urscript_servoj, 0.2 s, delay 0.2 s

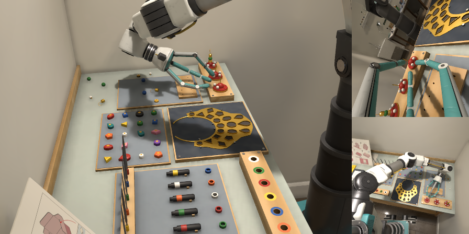R joints -46 53 -118 59 49 104 119, -358 -310 56, 46 80 -39, -20 -34 -92, 33, tips 0 -23 200, 20 11 200, -20 11 200. Torso joints 433. Base. Camera 787 -716 658, -83 21 -53, 27 96 -4
servoj([-0.8036, 0.9191, -2.0535, 1.0379, 0.8633, 1.8198, 2.0849])
rq_move(207)
set_thumb([0.000, -0.023, 0.200])
set_index([0.020, 0.011, 0.200])
set_middle([-0.020, 0.011, 0.200])
set_torso([0.433])
set_base([0.000, 0.000, 0.0000])

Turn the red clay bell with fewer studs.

servoj([-0.8249, 1.1513, -2.0042, 1.5891, 1.0517, 1.4824, 1.8544])
rq_move(165)
set_thumb([0.000, -0.037, 0.200])
set_index([0.033, 0.018, 0.200])
set_middle([-0.033, 0.018, 0.200])
